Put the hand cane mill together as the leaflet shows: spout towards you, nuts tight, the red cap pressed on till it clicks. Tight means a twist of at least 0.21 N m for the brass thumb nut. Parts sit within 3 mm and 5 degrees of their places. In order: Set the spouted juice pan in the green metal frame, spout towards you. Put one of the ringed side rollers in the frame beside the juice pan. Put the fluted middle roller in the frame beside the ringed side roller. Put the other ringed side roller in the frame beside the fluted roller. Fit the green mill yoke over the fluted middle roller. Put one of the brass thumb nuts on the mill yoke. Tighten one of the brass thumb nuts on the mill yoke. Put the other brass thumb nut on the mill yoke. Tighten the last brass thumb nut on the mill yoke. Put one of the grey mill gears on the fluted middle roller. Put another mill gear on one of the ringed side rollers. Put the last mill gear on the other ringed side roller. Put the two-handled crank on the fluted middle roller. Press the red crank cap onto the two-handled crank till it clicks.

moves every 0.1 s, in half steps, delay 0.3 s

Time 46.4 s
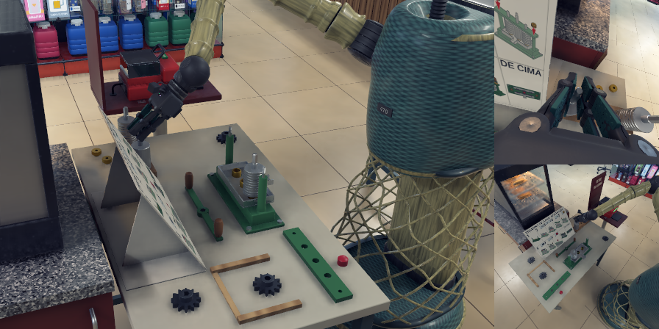C531 R433711634433569471461500592013e495621757

R501480499
R501464499
R504448499
R511434498
R520428495
R539430486
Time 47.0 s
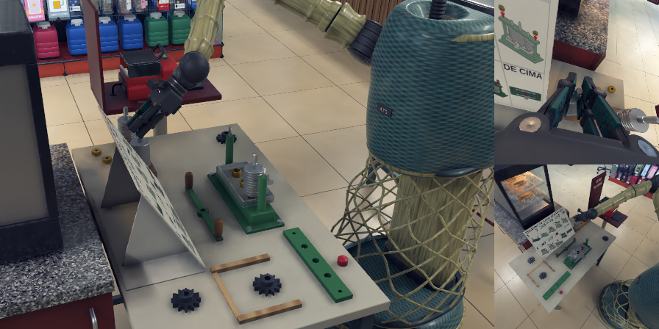C531 R433707634433569471461500592013e495620757

R558438478
R574452471
R583464466e510474478
R591476464
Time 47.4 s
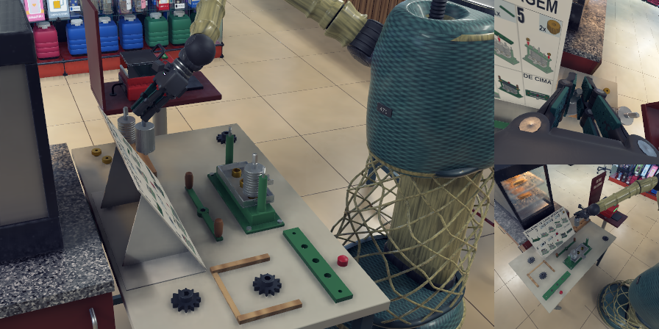C531 R439693632433569471461500592013e499613759

R595482463
R598486463
R598488463
R594492464
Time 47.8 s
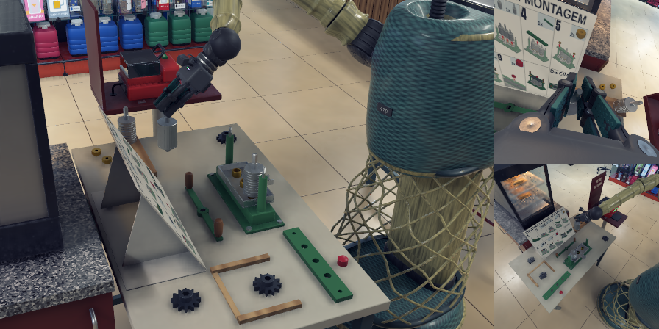C531 R457687625433569471461500592013e502607754

R591494464
R591494464
R594498464
R595504463
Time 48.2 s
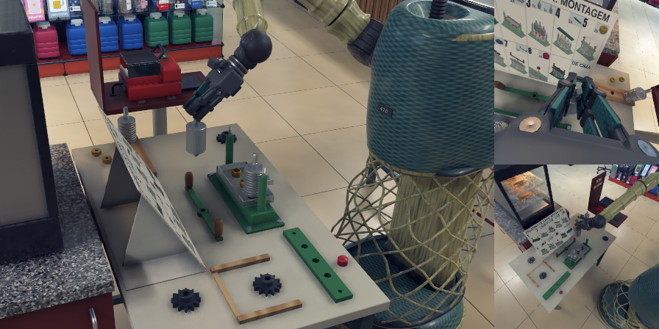C531 R477685617433569472461500592013e505600745

R590512465
R577520472
R559528479
R535526488
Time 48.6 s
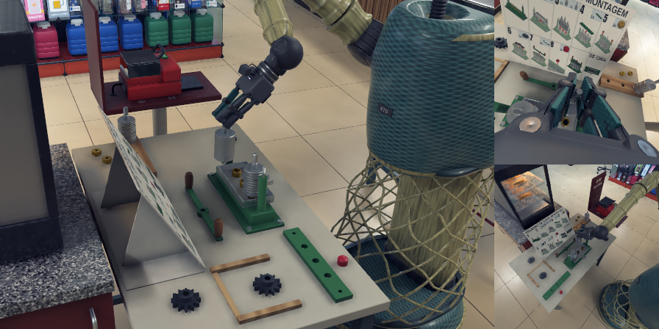C531 R497686609433569472461500592013e508594731

R519520494
R507508499
hold
hold
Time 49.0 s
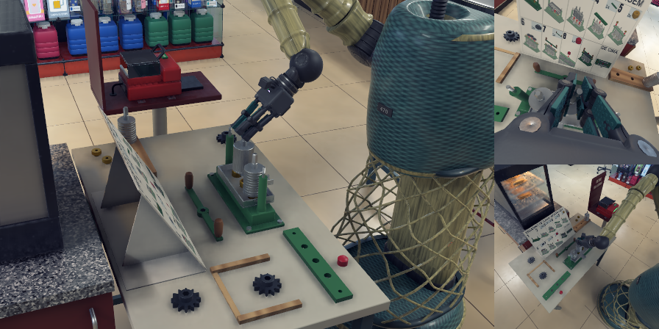C531 R507692605433569472461500592013e510593719

R503496500
R503500497
R506502495499500499500
R506504492500500497500
R504506496
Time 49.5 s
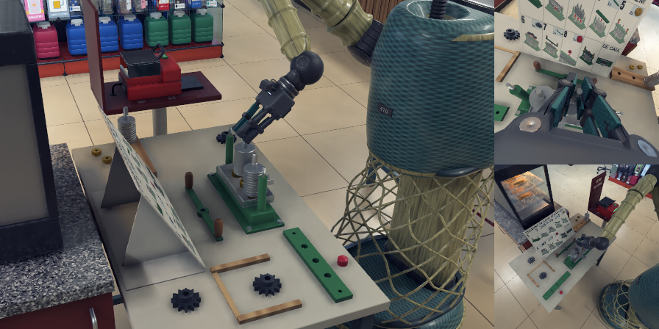C531 R508693605433569472461500592013e509594718

R503506500
R501506501
R501504501
R503504500
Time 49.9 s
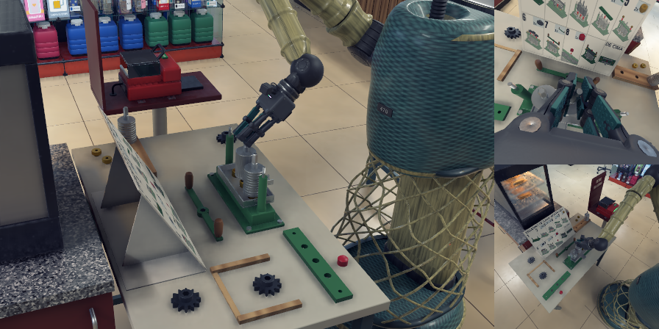C531 R508696603434570472461500592013e509594716

R503506500
R503506500
R503506500
R503504500
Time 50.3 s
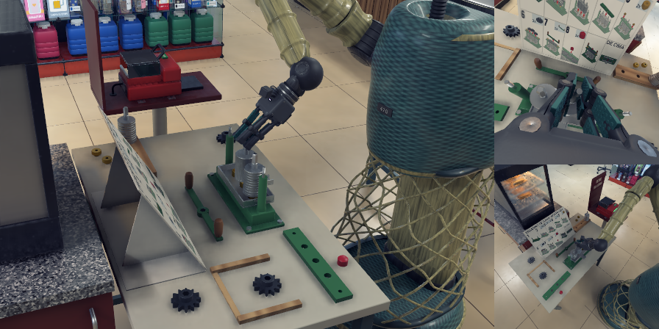C531 R508698603434570472461500592013e508595715

R501506501
R501506501
R503506500
R503506500
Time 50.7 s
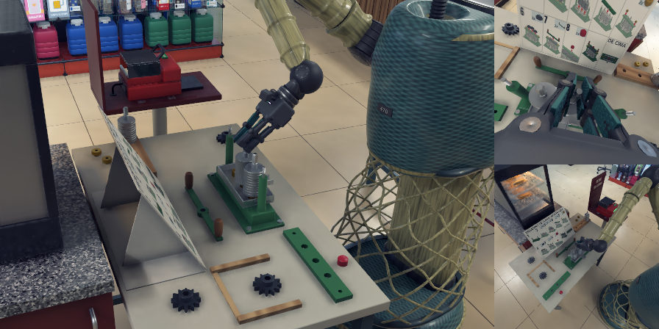C531 R508700603434570472461500592013e508596714

R501496501
hold
hold
hold
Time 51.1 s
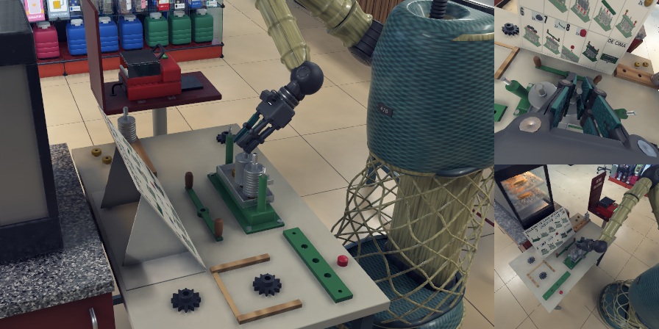C531 R509700604434569472461500592013e507597713

hold
hold
R501500499500500500519
hold
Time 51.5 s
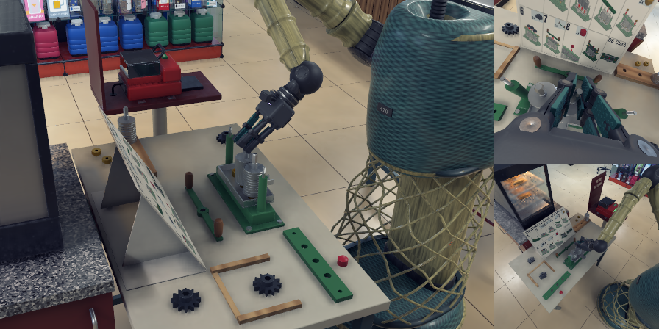C531 R508700604434570472461500592013e507597714

hold
hold
hold
hold
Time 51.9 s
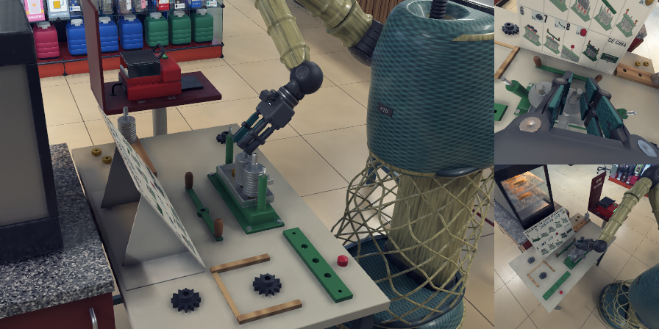C531 R508700603434570472461500592032e507597714

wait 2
R500492500
R500484500
R501472501
R500464500
R494452503
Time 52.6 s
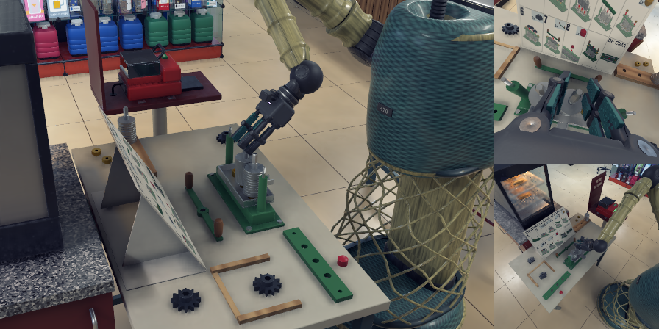C531 R508699603434570472461500592032e508597714

R485446508
R466446522
R444450534500500500503
R428470546
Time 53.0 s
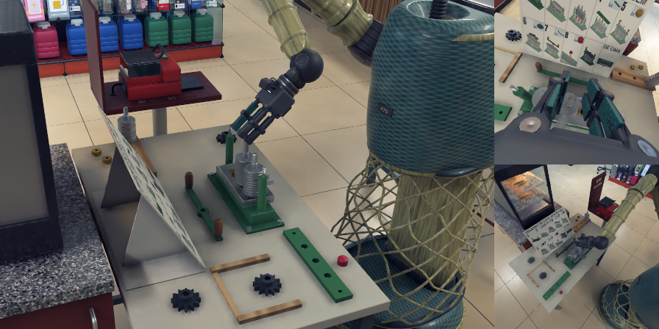C531 R508690604434570472461500592032e510593718

R422490554500500500508
R419502559
R416506565500500503506
R414508569
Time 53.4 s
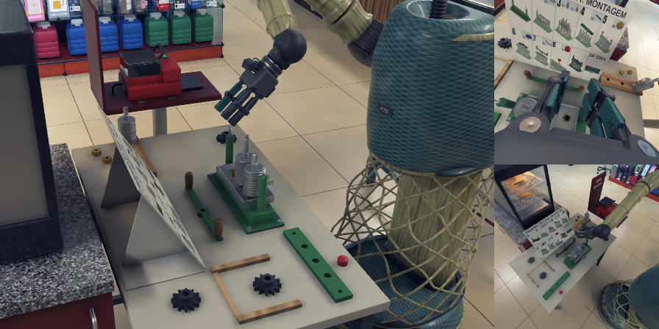C531 R495682612434570471461501592038e509592733

R417510569500502500506
R420510567500502500500
R423510564500500503506
R420512564
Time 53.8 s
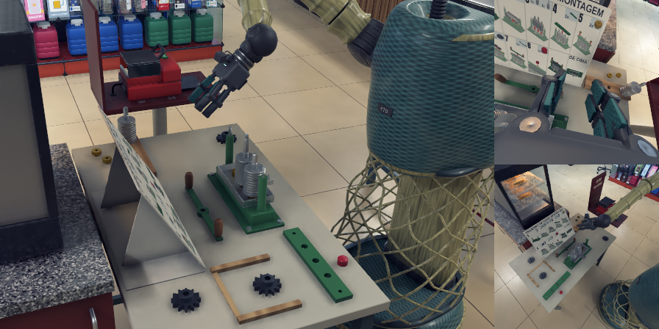C531 R476684627434569471461500592049e506599752

R419514565500500500505
R420516567
R423516564e501544564
R423516564e501546558
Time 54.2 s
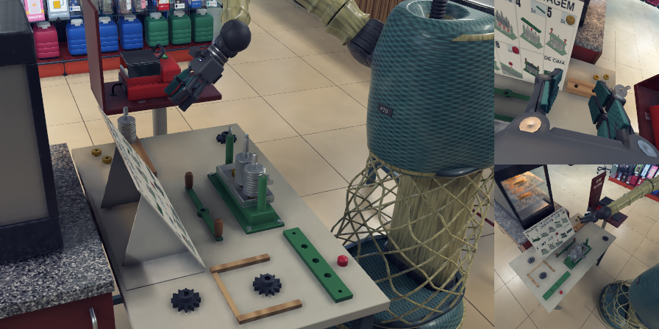C531 R459687641433569471461500592061e506607769

R417518566
R417522566500500503500
R420522567
R424520563
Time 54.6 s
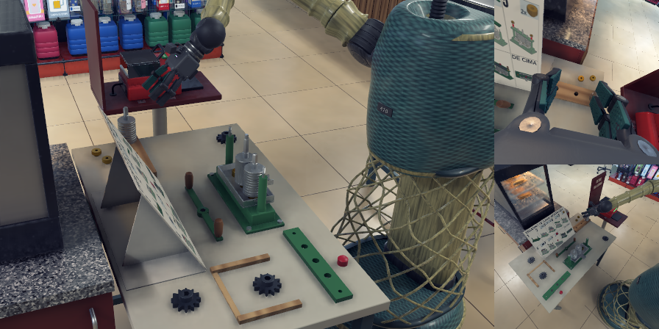C531 R441690655434569471461501592063e506617783

R433516555501502501500
R451512538
R472506523
R488502511
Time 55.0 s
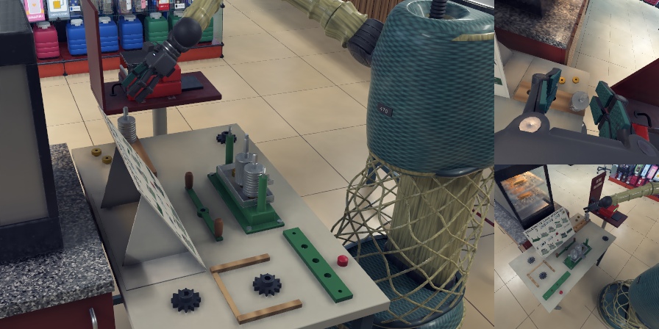C531 R424695669433568471460501592063e507625792

hold
hold
hold
R497518494500500500481
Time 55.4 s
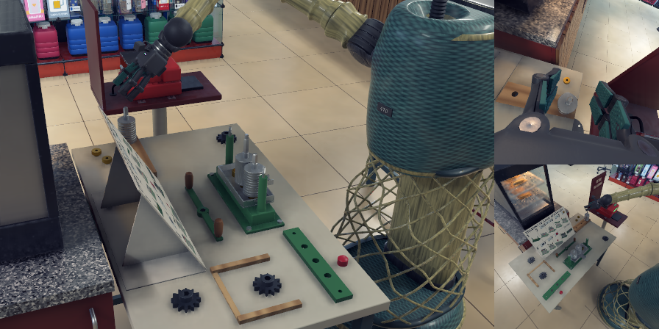C531 R418697674433568471461500592063e507628795

R495540491500500500473
R493554493
R496556496
R500542497
R501526499
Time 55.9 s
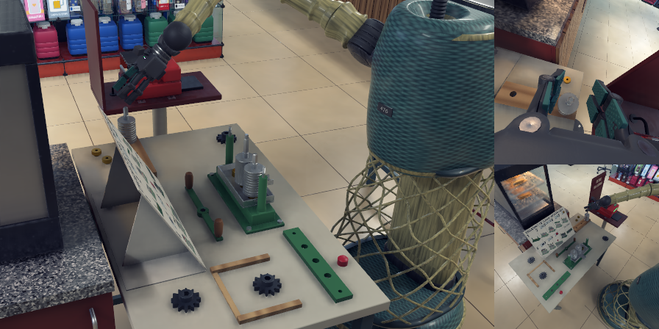C531 R417701673433568472461500592040e506629793

R501510499
hold
hold
R501500499500500500464
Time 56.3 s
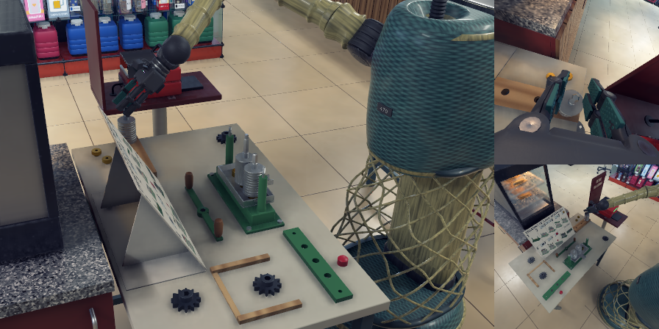C531 R417710673433568472461500592036e504632791

hold
hold
hold
hold
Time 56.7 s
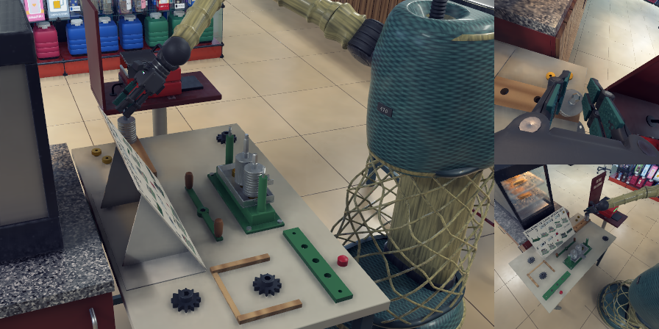C531 R417711673433568472461500592024e503632791

hold
R501492499
R501482499
R501464499
R506450497
R513442494
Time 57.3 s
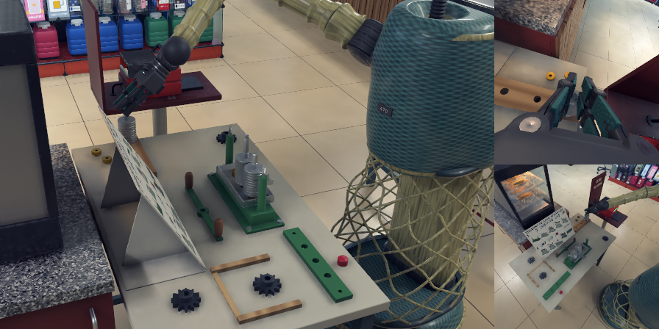C531 R417711673433569472461500592013e504632792

R523442487499498501500
R544444474500496500500
R563446459500496500500
R575446452501494501500
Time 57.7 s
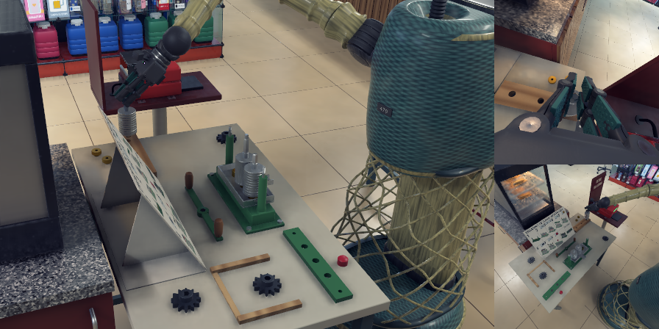C531 R418702672433569471461500592013e505629792

R578448449499492501500
R579450450499492501500
R582450448500492500500e505472482
R582450448500492500500e505470479
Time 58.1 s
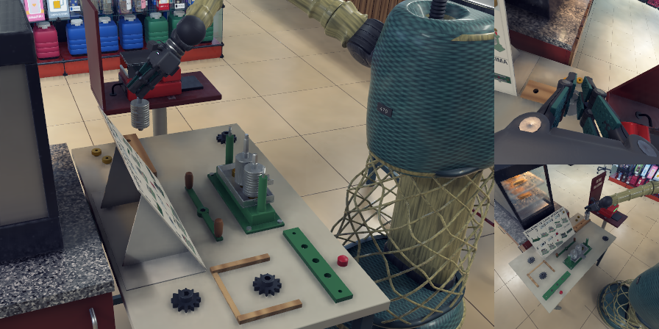C531 R431691663434569469457500590013e507623791

R581454449500492500500
R581454449499492501500
R582456448499492501500
R582456448500492500500
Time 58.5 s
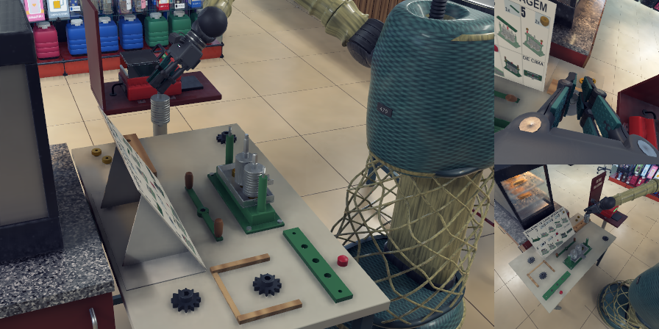C531 R448681653436569465452500588013e509616788

R579458450500492500500
R579460450500492500500
R581460449500492500500
R581462449499492501500
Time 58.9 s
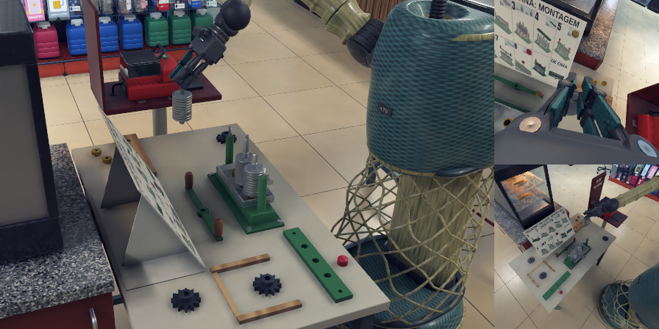C531 R465673642438569461447500585013e511608781

R578466449499492501500
R579476450500492500500
R581488449501494501500
R572510454501496501500
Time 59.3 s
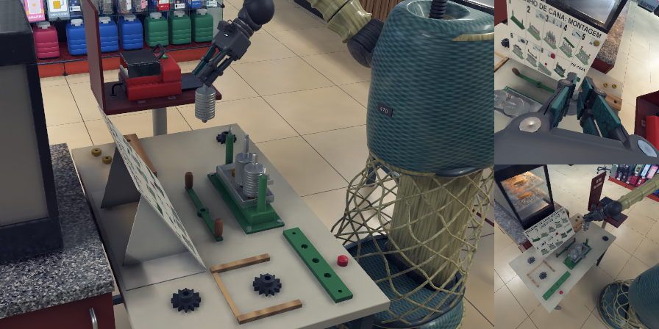C531 R482665631440568458442500582013e513598773

R560534462500496500500
R541558477
R525570486e473520457
R513568494e471526467
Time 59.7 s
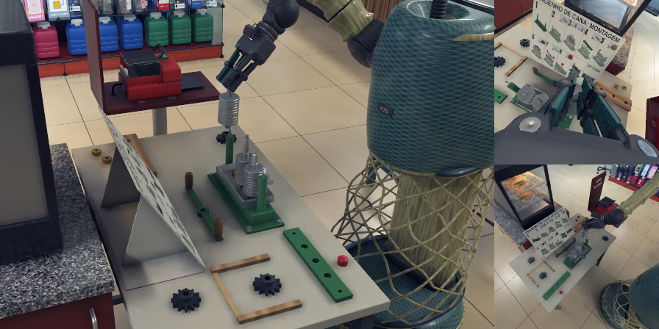C531 R498666620442568456439500579013e516590760

R504564499e476524476
R501560501
R503558503500500500500
R503542500
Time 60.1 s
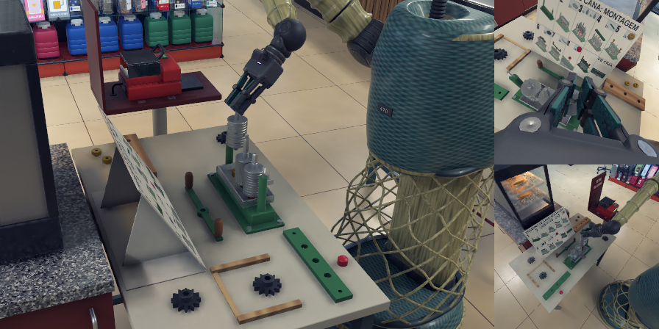C531 R502681617442568455439500579013e511593751

R503522500
R504506502
hold
R501496501
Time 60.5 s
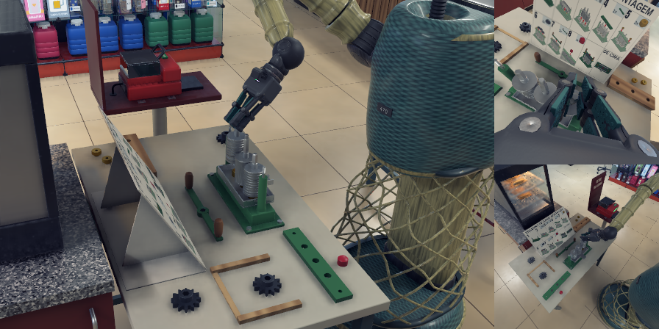C531 R502692617442568455439500579013e506598746

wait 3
R503498500
R504502496501500499500
R505504493
R503504495500500497500
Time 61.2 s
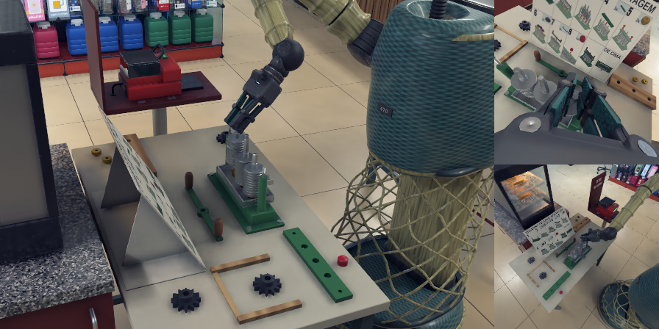C531 R502693618442568455439500579013e505599745

R503504497
R501506501
R503506500
R503506500
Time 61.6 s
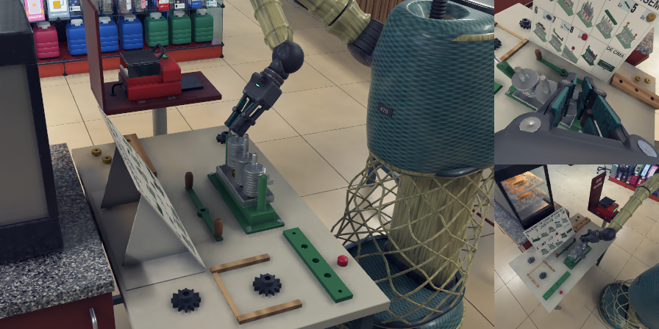C531 R503695616444570456439501579013e505599744

R503506500
R501506501
R501506501
R503504500
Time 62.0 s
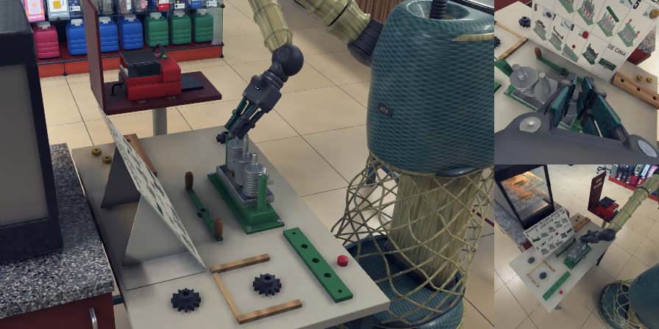C531 R503697616444570456439501579013e504600743

R503504500
R503506500
R503506500
R504506502
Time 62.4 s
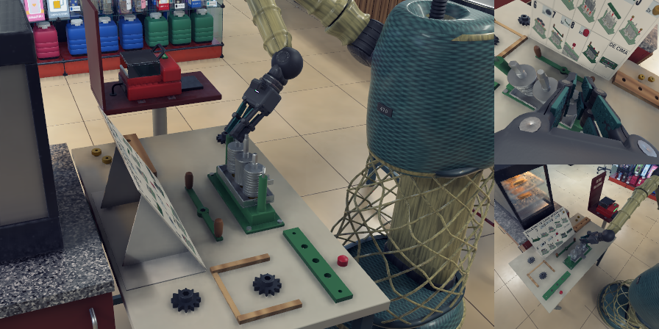C531 R503700616444570456439501579013e503602742

R503496500
hold
R500496500
hold
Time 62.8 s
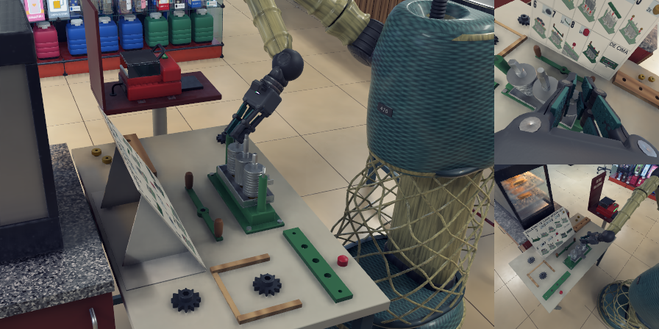C531 R503700616443569456439500579013e503602741

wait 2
R500500500501500501519
hold
R503500500500500500500
hold
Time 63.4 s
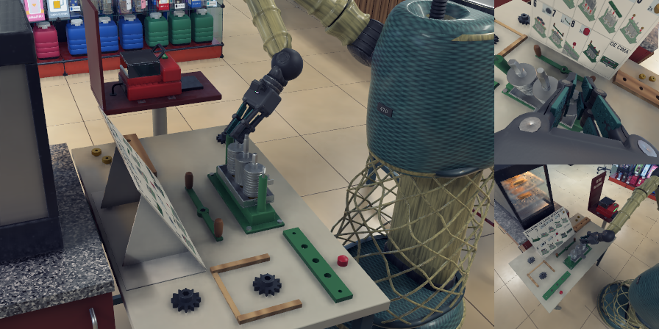C531 R503700616444570456439501579013e503602741

R500500500
hold
hold
R500490500
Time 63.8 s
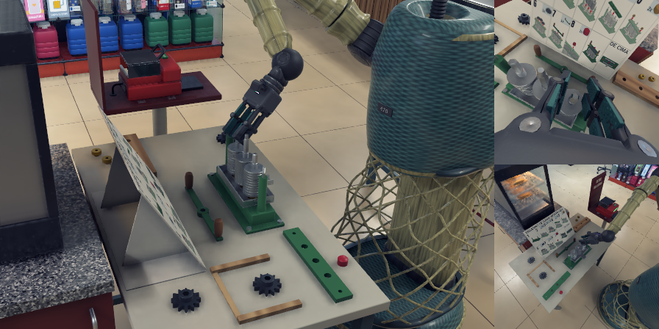C531 R503700617444570456439500579032e503602741

R500480500
R503468500
R501456499
R505444493500498500500
R509436486500496500500
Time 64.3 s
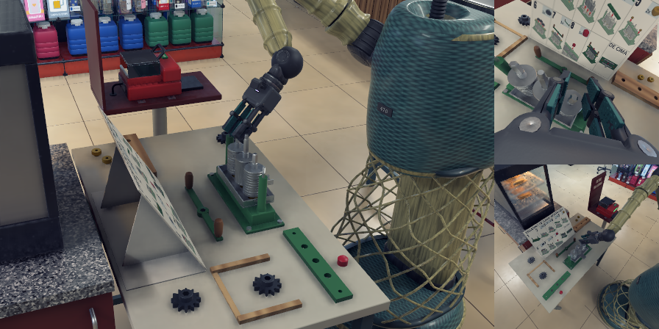C531 R503698616444570456439500579032e504601742

R520438471501488499500
R529446455503480497504
R537462437504472496500
R545478427504464496510
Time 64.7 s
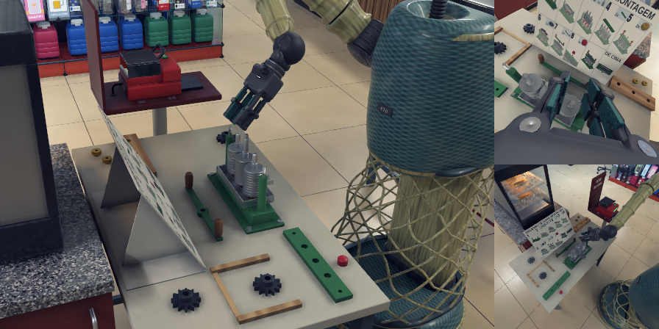C531 R504687615444570455437501578032e508595746

R546494426504462496500
R546504429504462496510
R548516427504462496500
R548522425506460497509
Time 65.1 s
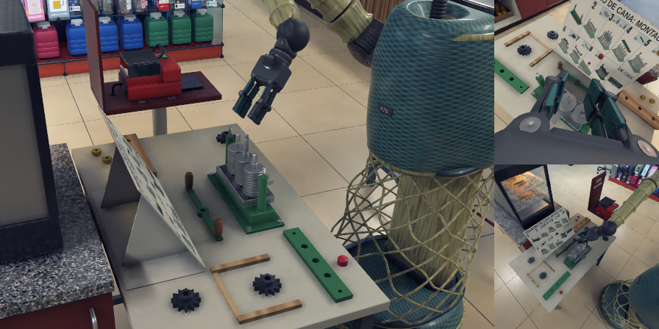C531 R512678603456572447423500564045e511591741

R546526426506460497500
R546528429506460497511e478534439
R549532429506460497500
R548536427506460497508
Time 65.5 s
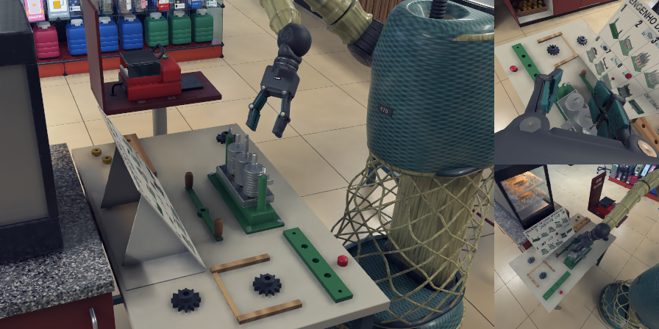C531 R522681587474576440408499540063e509593729

R545540430506464497500
R542546436504466499504
R542554438504466499500
R540562440504466499500
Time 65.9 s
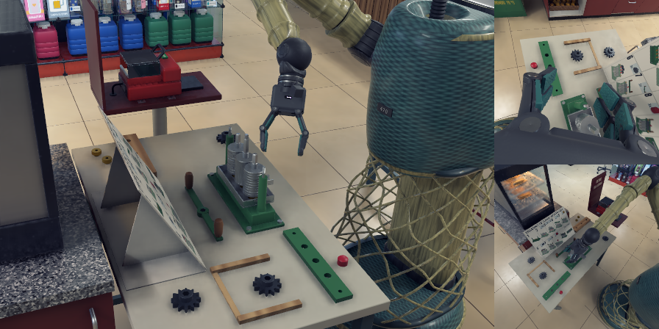C531 R532687571493579439401499511081e505600714

R539564441506468500500
R536562444504470502500
R538562444503472500500
R538564444503474500500
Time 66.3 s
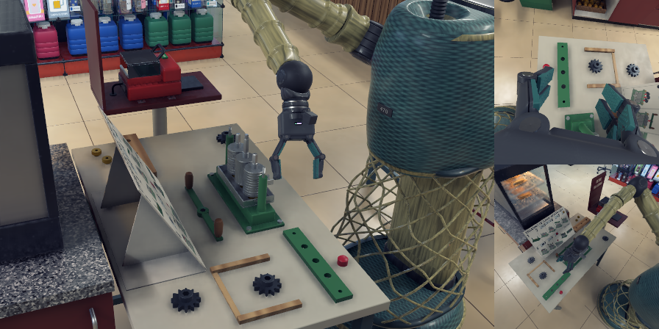C531 R541698557508582443401500486085e500613698

R534560445503482500500
R531552451501488501500
R525538464
R515524478
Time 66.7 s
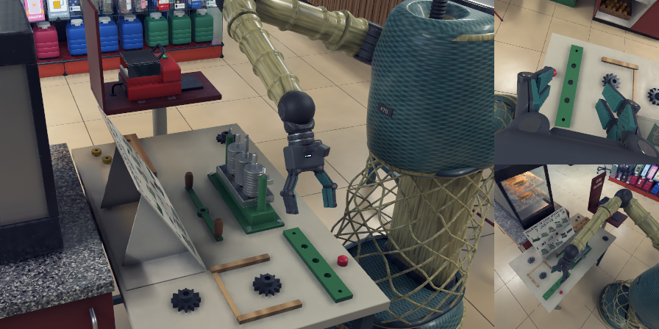C531 R549712545519584449406500465085e499629682

R506510492
hold
hold
hold
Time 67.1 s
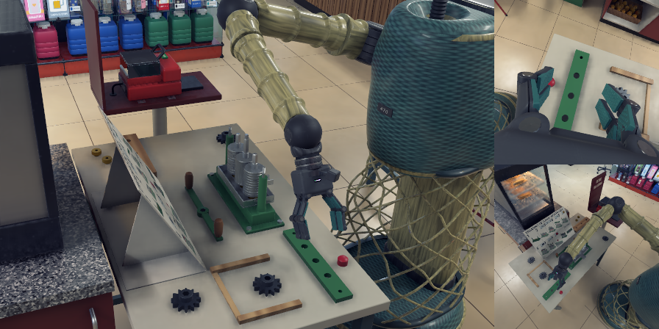C531 R554720536522584451408500460085e501636672

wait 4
R499516499500500500493
R500534497500500500482
R502554493
R500564492499502499496
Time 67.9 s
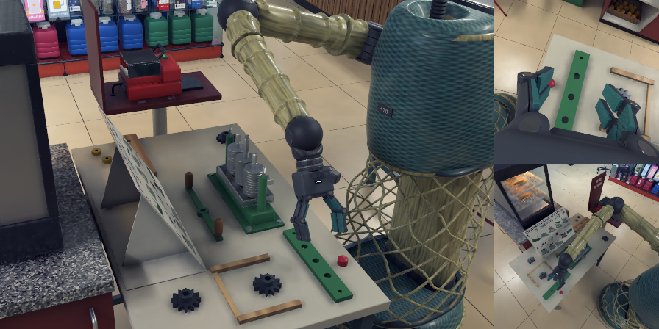C531 R554721536521584450408500460085e501636671

R499560496
R500548500500500500500
R503532500
R503520500
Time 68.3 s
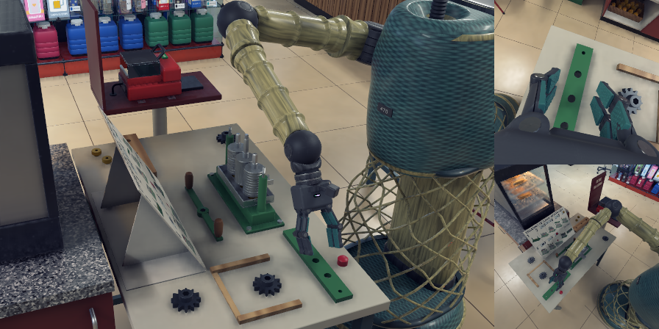C531 R554731535522584450408500461066e501642668

hold
hold
R500500500500500500464
R500500500
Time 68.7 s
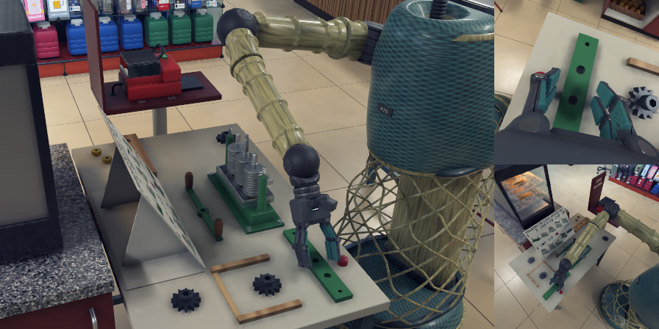C531 R554739535522584450408500461066e501646666

hold
hold
hold
hold
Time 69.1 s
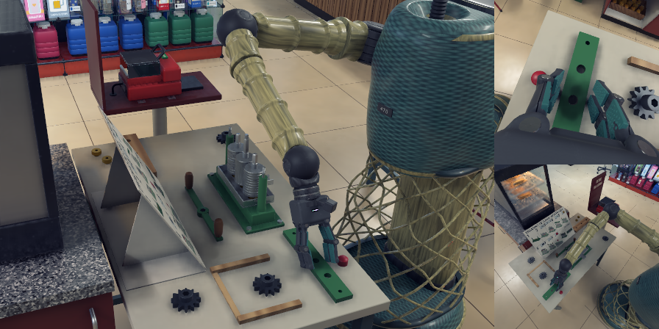C531 R554739535522584450408500461044e501646667

R500496500
R500490500
R500480500
R501466501
R500452506
R495436510
